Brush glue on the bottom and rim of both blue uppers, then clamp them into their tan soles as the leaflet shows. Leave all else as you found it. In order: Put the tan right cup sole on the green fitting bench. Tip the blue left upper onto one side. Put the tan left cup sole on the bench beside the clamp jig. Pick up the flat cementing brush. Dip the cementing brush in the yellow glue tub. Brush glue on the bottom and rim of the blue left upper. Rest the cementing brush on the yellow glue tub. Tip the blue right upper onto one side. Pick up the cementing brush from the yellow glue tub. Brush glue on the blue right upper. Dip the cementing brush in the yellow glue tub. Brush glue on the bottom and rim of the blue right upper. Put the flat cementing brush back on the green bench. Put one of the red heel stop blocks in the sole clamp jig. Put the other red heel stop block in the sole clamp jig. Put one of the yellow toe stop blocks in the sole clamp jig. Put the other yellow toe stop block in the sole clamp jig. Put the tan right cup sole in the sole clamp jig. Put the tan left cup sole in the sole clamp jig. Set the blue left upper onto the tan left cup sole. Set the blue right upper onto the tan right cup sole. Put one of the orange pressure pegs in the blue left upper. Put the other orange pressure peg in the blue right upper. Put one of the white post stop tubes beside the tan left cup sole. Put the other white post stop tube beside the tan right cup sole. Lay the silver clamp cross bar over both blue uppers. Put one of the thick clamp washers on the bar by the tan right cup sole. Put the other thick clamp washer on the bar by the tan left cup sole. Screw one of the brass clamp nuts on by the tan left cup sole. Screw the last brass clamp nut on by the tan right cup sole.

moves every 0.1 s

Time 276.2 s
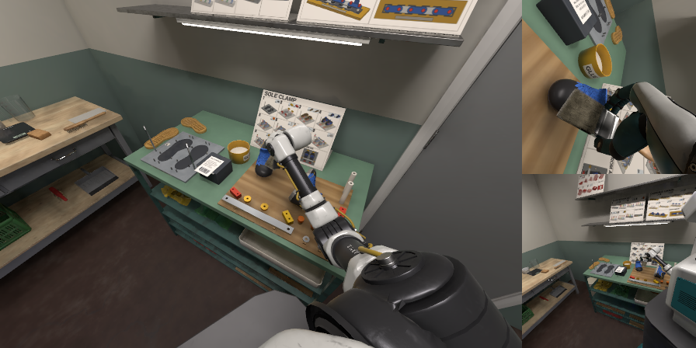C546 R517630412528585545421494561045t515516624i523576625m506576625r490542557l478541551e546620307 E470545

R501479515511499493500r500502499
R500490506
R500495500502500499500
hold
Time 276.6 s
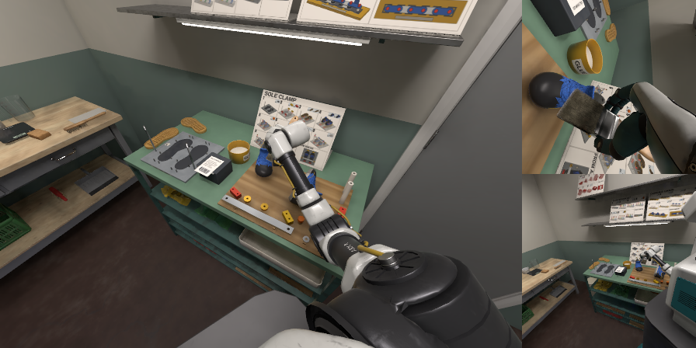C546 R517626415532580551420494560045t515516624i523576625m506576625r490543556l478542551e543619308 E470545

hold
hold
B504501507
B512504523
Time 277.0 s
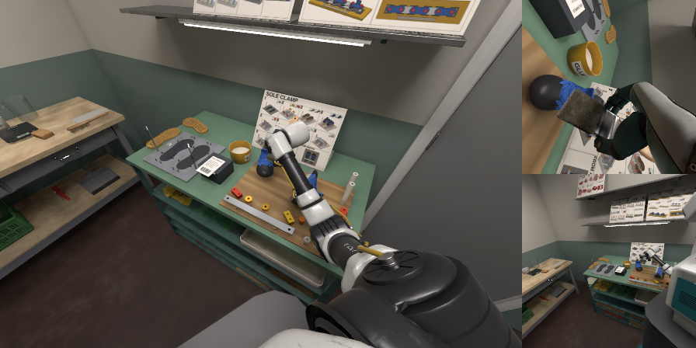C546 R517626415532580551420493560045t515516624i523576625m506576625r490543556l478542551e543619308 E470545

B521506540
B526508549
B526509549
B522507541
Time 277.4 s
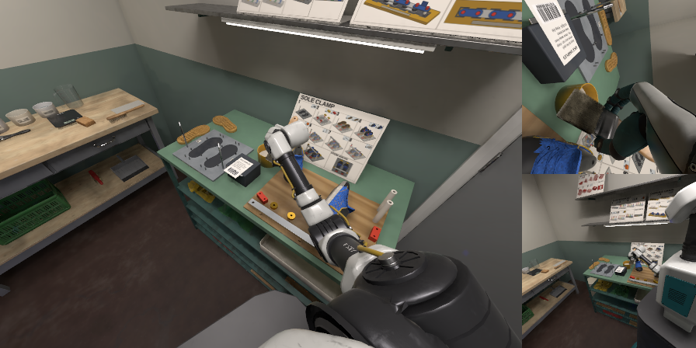C546 R517627415532580551420494560045t515516624i523576625m506576625r490543556l478542551e545619305 E470545

B512504524
hold
hold
hold
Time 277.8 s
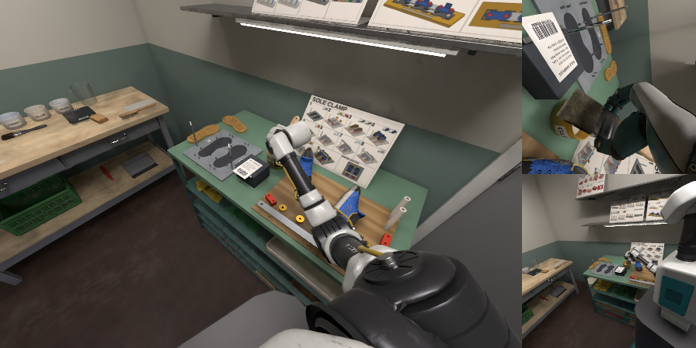C546 R518626415532580551420493560045t515516624i523576625m506576625r490543556l478542551e544619308 E470545

hold
hold
Rt501530492
hold
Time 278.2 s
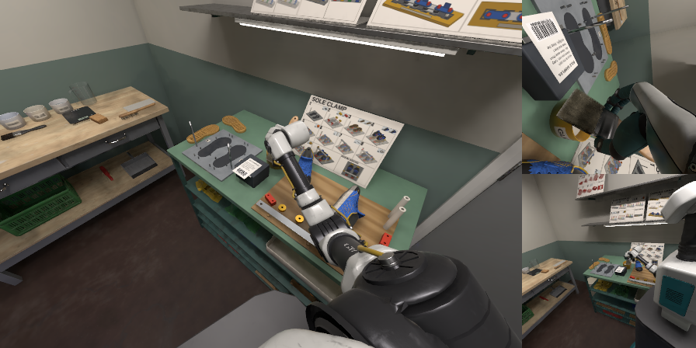C546 R517627415532580551420494560045t515516624i523576625m506576625r490543556l478542551e543619308 E470545

hold
hold
hold
R501497513504497496500
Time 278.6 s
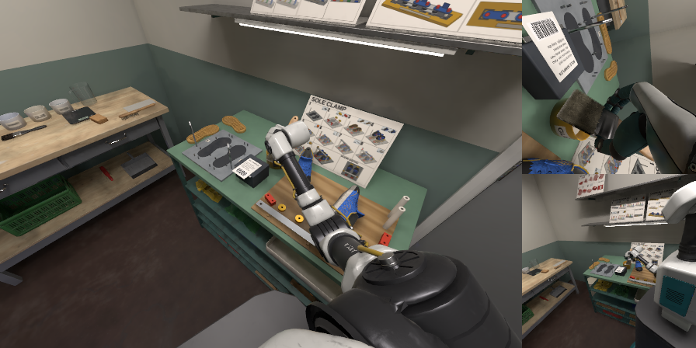C546 R517626416532579552420494559045t515516624i523576625m506577625r490543556l478542551e543619308 E470545

R503497530508494493500
R506497545511490489500
R508497552513489487500
R507496545513490489500
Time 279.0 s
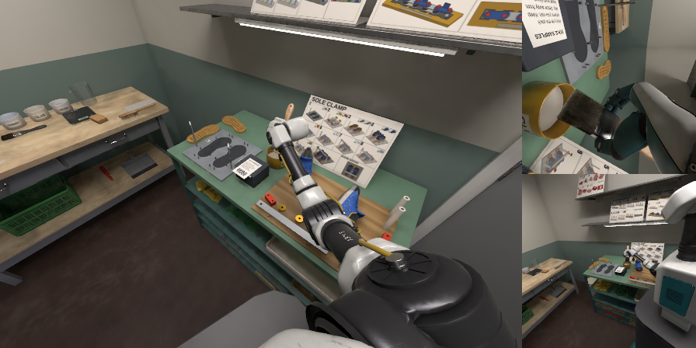C546 R520626435535565567412499547045t514516624i523576625m506577625r490543556l478542551e539613316 E470545

R505496532510493492500
R503495516506496495500
hold
R500497499
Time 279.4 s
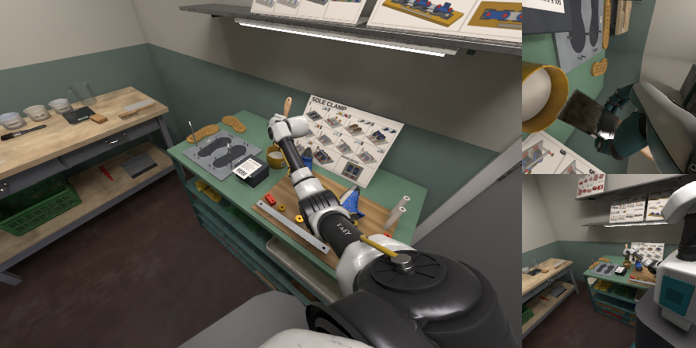C546 R521625442535558573410501543045t514516624i523576625m506577625r490543556l478542551e536608320 E470545

hold
hold
hold
R499509497501500500500
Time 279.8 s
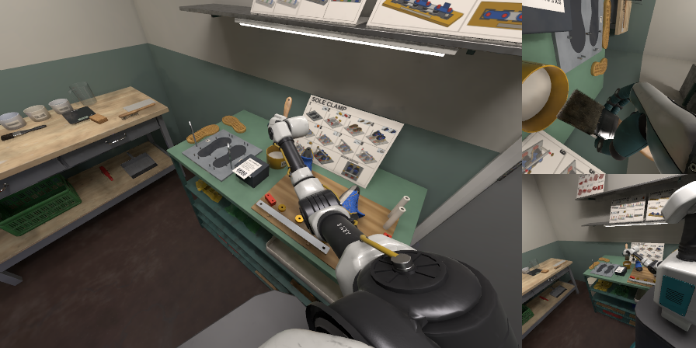C546 R521625442535558573410501543045t514516624i523576625m506577625r490543556l478542551e536608320 E470545

R498521496502500500500
R497529495502500500500
R497528496502500500500
R497525495
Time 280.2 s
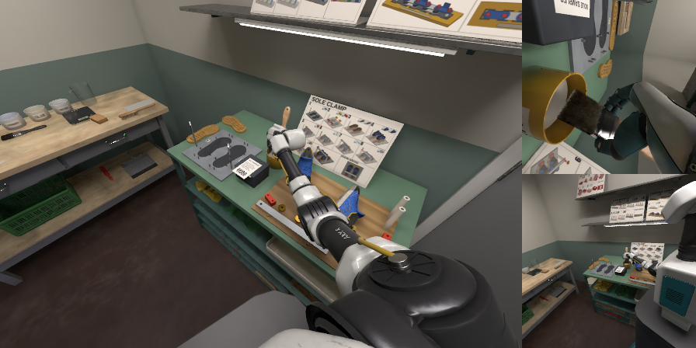C546 R520637441535557575410499543045t514516624i523576625m506577625r490543556l478542551e535611318 E470545

R498522495
R499519496501500500500
R499517496
R499511498
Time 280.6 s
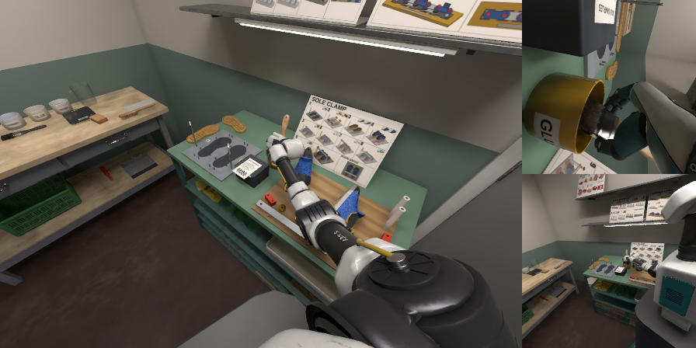C546 R520646440535556575410499543045t514516624i523576625m506577625r490543556l478542551e534613316 E470545

R501502502
R502498504
R502497504
R501498501
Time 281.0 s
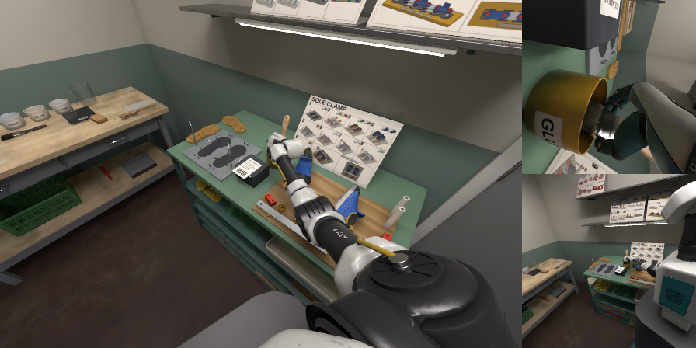C546 R521647442535556575410499543045t514516624i523576625m506577625r490543556l478542551e533611318 E470545

hold
Rt503530492m499484495
hold
hold
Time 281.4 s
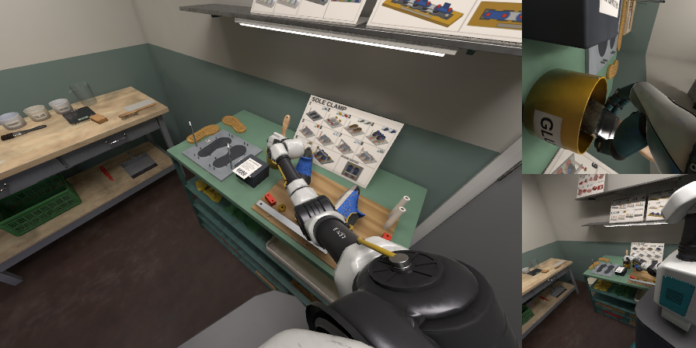C546 R521646442535556575410499543045t515516624i523576625m506576625r490543556l478542551e533611318 E470545

R499490498
R499482498
R500477498
R500476498
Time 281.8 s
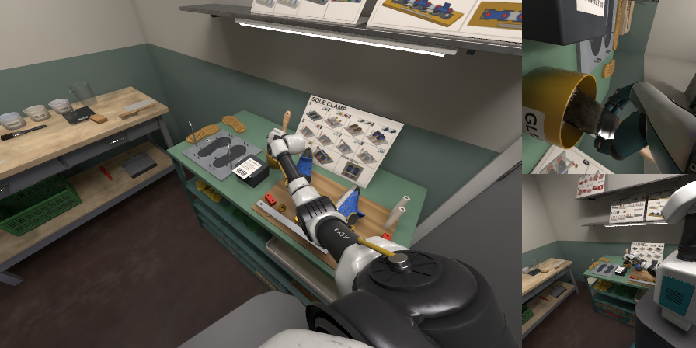C546 R521640442535556575410499543045t515516624i523576625m506576625r490543556l478542551e534611318 E470545

R500472498
R500468498
R501469493499497500500
R502476484497494500500
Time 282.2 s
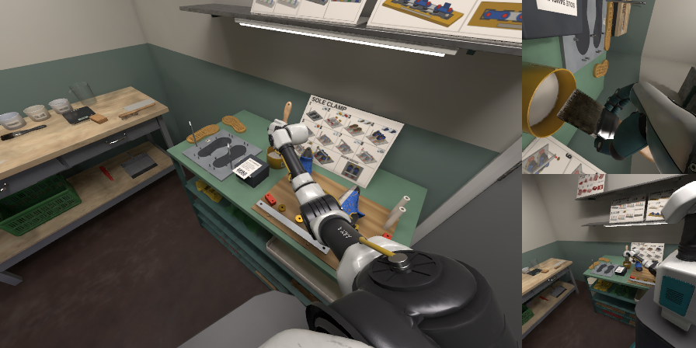C546 R521629440533557575408500540045t515516624i523576625m506576625r490543556l478542551e537610318 E470545

R504491467494487501500
R505504453491481503500
R506512443489476503500
R505512441488475503500
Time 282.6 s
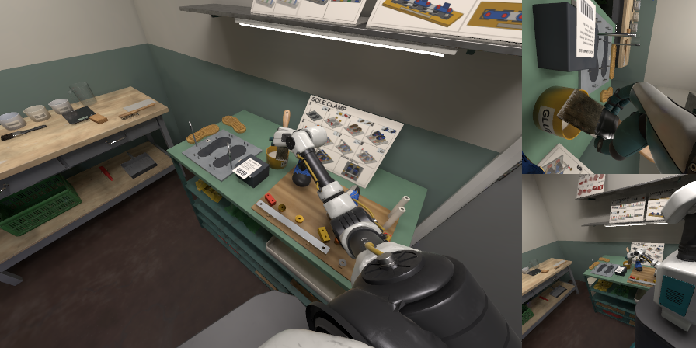C546 R522631421511567574401500514045t515516624i523576625m506576625r490543556l478542551e557614310 E470545

R504512443488476503500
R503511449489479503500
R502509461491483502500
R501505472493488501500
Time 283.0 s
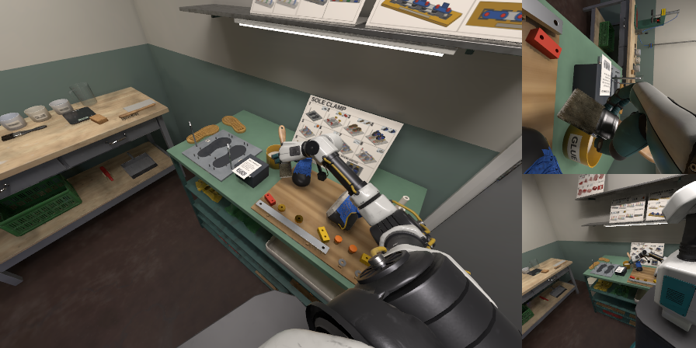C546 R522636402490576564401498487045t515516624i523576625m506576625r490543556l478542551e578607304 E470545

R500502485496493501500
R500500494
hold
Rt501530493i499484497
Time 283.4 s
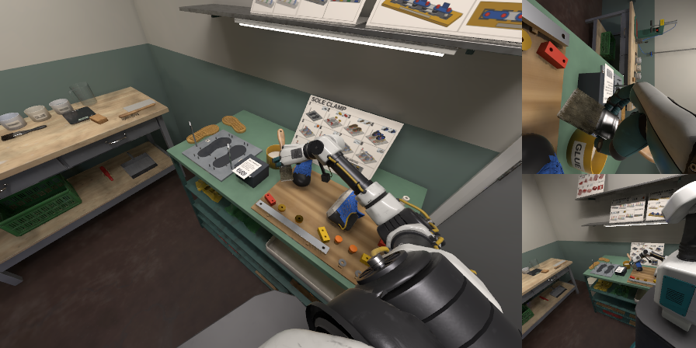C546 R523637400487578562402497483045t515516624i523576625m506576625r490543556l478542551e581605303 E470545

hold
hold
hold
R499498500
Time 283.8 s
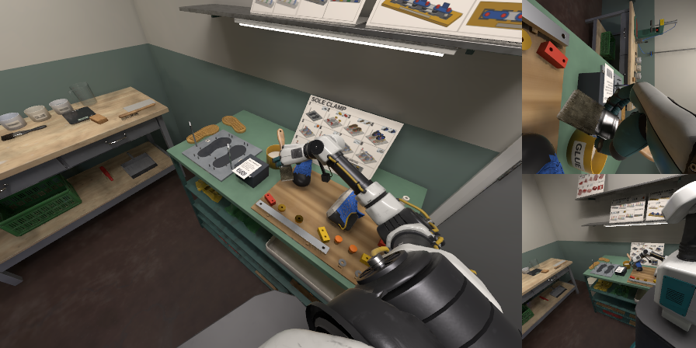C546 R523637400487578562402497483045t514516624i523575625m506576625r490543556l478542551e581605303 E470545

hold
hold
hold
B498499500
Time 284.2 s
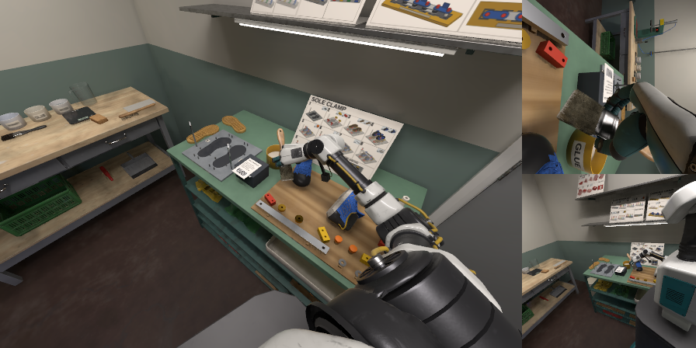C546 R523637400487578562402497483045t514516624i523575625m506576625r490543556l478542551e581605303 E470545

B490496501
B480492501
R503497496 B471488501
B463485501
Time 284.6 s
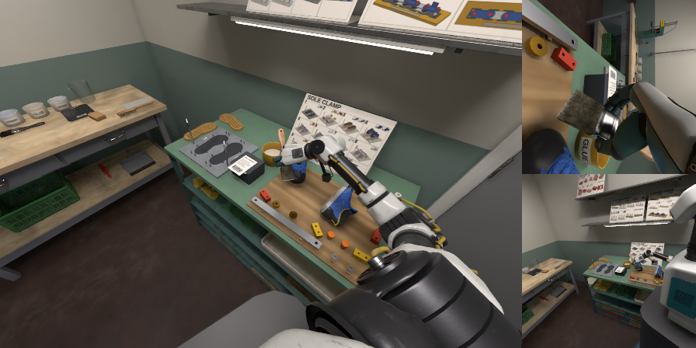C546 R524637399487578562401497483045t514516624i523575625m506576625r490543556l478542551e582604303 E470545

B458484502
B457483502
B458483502
B463485502
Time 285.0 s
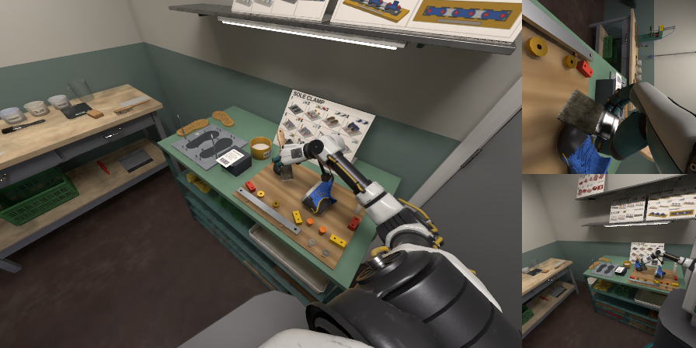C546 R522637400487578562402496483045t514516624i523575625m506576625r490543556l478542551e578605305 E470545

B469488502
B477491501
B488495501
hold
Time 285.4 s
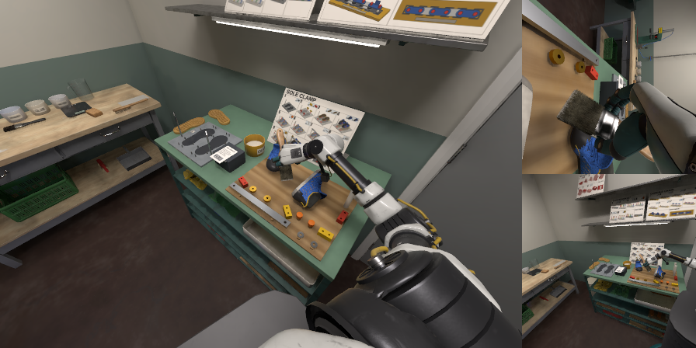C546 R522637401487577562402496483045t514516624i523575625m506576625r490543556l478542551e579605305 E470545

hold
hold
hold
hold
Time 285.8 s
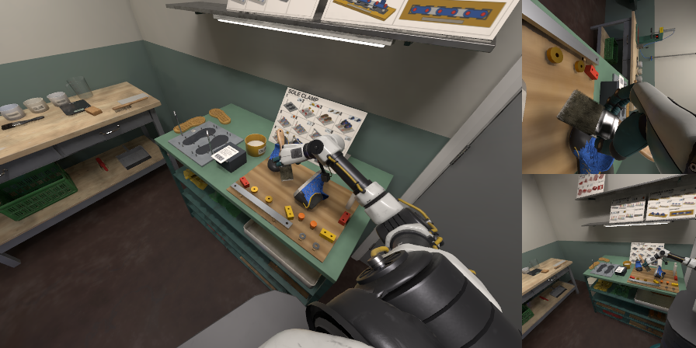C546 R523637400487578562402497483045t514516624i523575625m506576625r490543556l478542551e581605303 E470545

Rt503531492m500485495
hold
hold
hold
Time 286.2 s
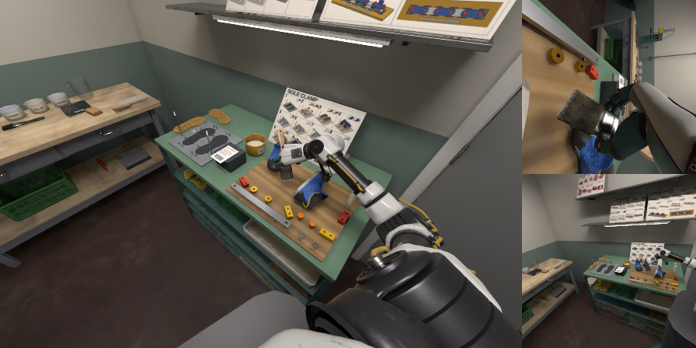C546 R523637400487578562401497483045t514516624i524575625m506576625r490543556l478542551e581605303 E470545

R500509498
R501519497
R502524496
R501519497
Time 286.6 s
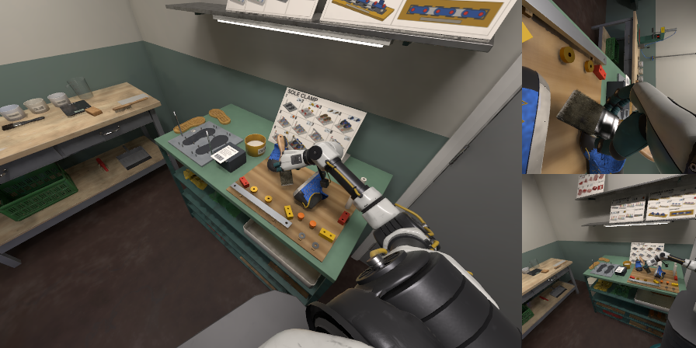C546 R523645399487578562402497483045t515516624i524575625m506576625r490543556l478542551e580607301 E470545

R501511497
R500503498
hold
R499498499
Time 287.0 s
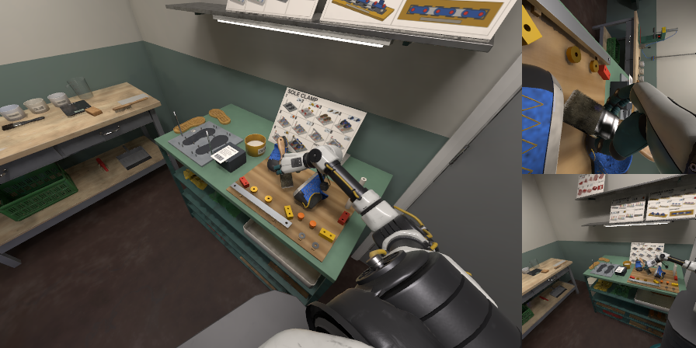C546 R524647399487578562402497483045t515516624i524575625m506576625r490543556l478542551e579609301 E470545

hold
R501499497
R506500492499501500500
R509501489
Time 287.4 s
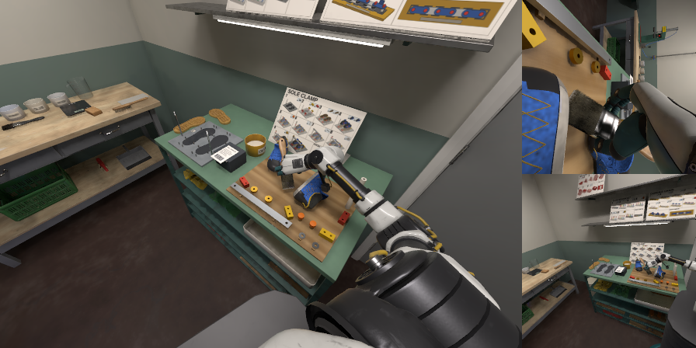C546 R525648397487578561401497484045t515516624i524575625m506576625r490543556l478542551e581608300 E470545

R509502487499500500500
R503501487499500500500
R496499486
R491496486
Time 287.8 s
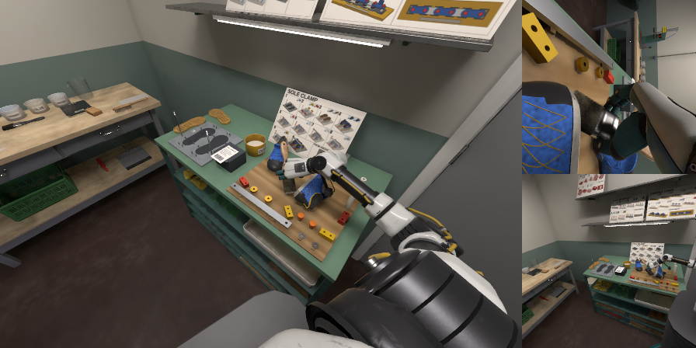C546 R526649392487579560401496484045t514516624i524575625m506576625r490543556l478542551e586605297 E470545

R490494486
R491491487
R494488488
R497485490
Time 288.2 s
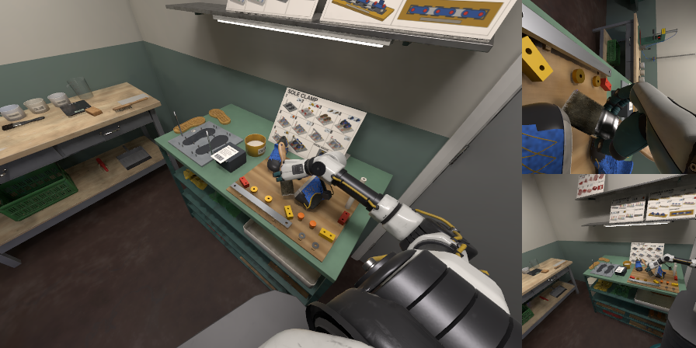C546 R523645388487579560401496484045t515516624i524575625m506576625r490543556l478542551e590603295 E470545

R501484493
R504484496
R506484500
R508486503
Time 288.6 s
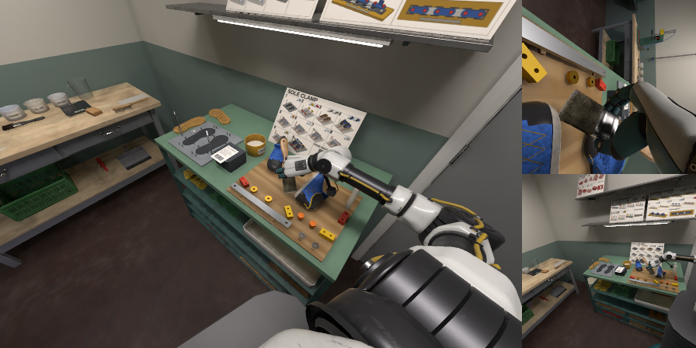C546 R525639387487579560401496484045t515516624i524575625m506576625r490543556l478542551e596593296 E470545

R510489505
R511493509
R510496512
R509498519
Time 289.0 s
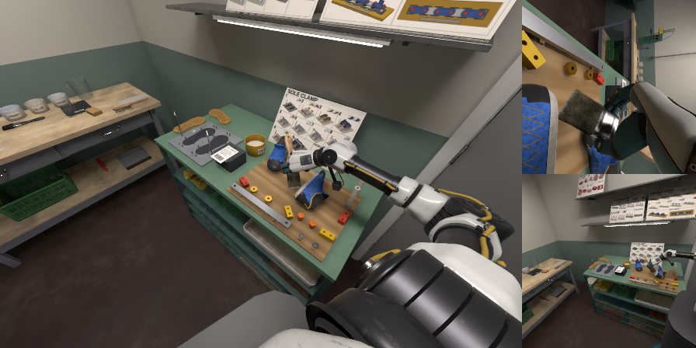C546 R530637391487579560401496484045t515516624i524575625m506576625r490543556l478542551e597588298 E470545

R508498526
R511498530
R519497531
R523497521
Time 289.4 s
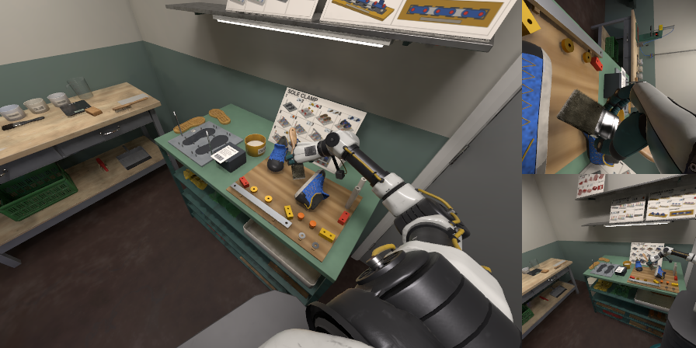C546 R537637404487579560401496484045t515516624i524575625m506576625r490543556l478542551e588596303 E470545

R519497505
R516497496
R516496499
R518496508
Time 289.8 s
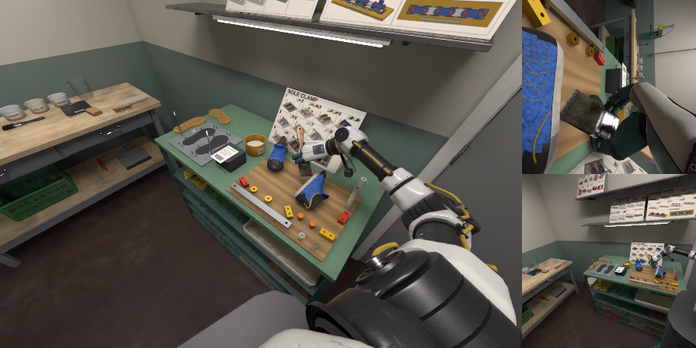C546 R544636405487579560401496484045t515516624i524576625m506576625r490543556l478542551e590592304 E470545

R519496515
R518498517
R517498517
R516499514
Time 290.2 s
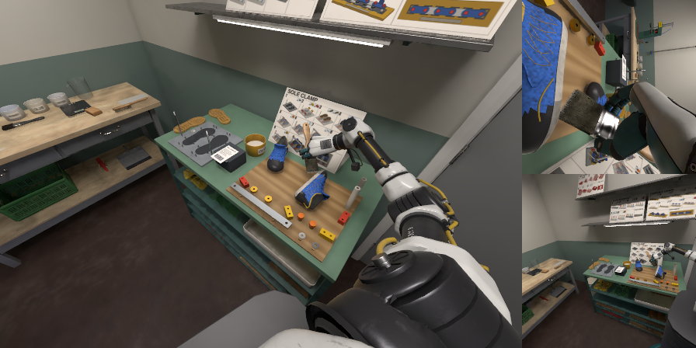C546 R552636412487579560401496484045t515516624i524576625m506576625r490543556l478542551e585593309 E470545

R514500511
R511501509
R507501509
R500497510
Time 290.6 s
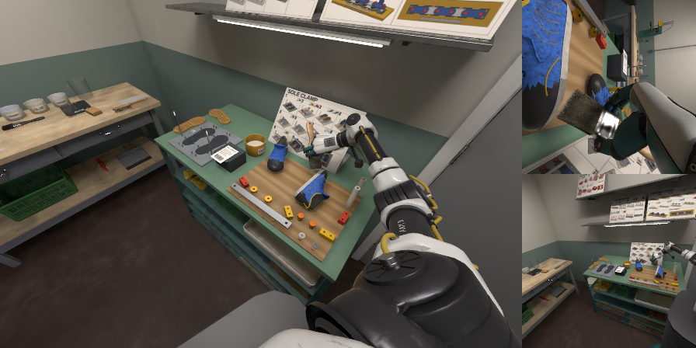C546 R556637417487579560401496484045t515516624i524576625m506576625r490543556l478542551e578593315 E470545

R491490512
R488487510
R492491504
hold
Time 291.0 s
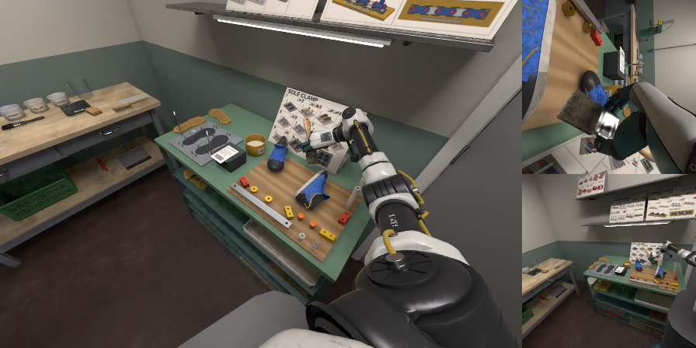C546 R553634420487579560401496484045t515516624i524576625m506576625r490543556l478542551e573592319 E470545

hold
hold
hold
hold
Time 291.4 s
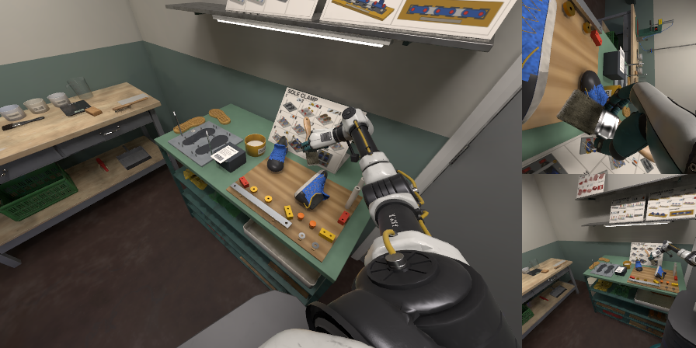C546 R553634421487579560401496484045t515516624i524576625m506576625r490543556l478542551e572592319 E470545

R499497497
hold
hold
R500498497
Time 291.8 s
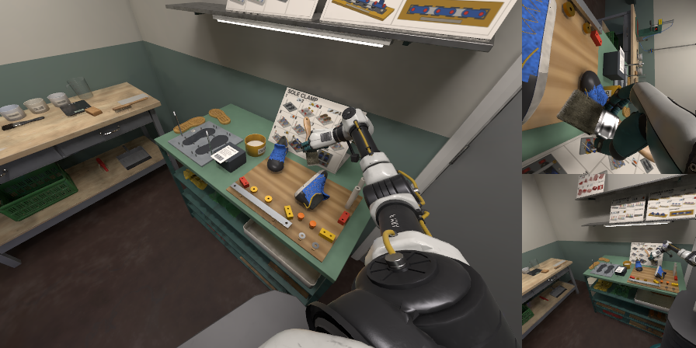C546 R553634420487579560401496484045t515516624i524576625m506576625r490543556l478542551e573593319 E470545

hold
R498499497
R489504491
R478510483499500499500
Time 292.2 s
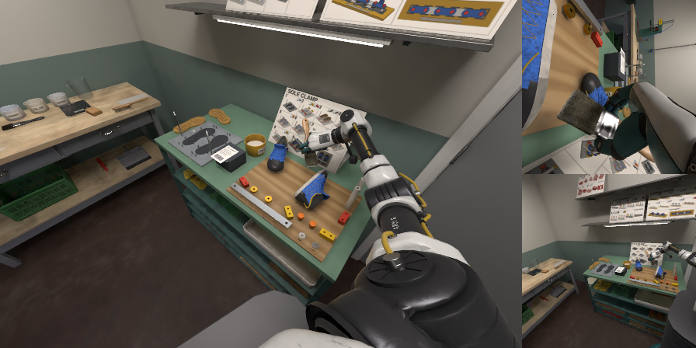C546 R550636418487579560401496484045t515516624i524576625m506576625r490543556l478542551e574594317 E470545

R467516474
R461518470499500499500
R465517472
R473512479500501500500
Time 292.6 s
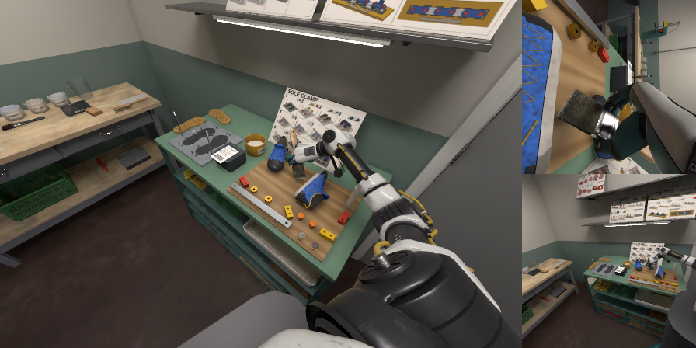C546 R536644408489580559401498485045t515516624i524576625m506576625r490543556l478542551e578602308 E470545

R486506488
R495501495
hold
Ri499483496m500486496
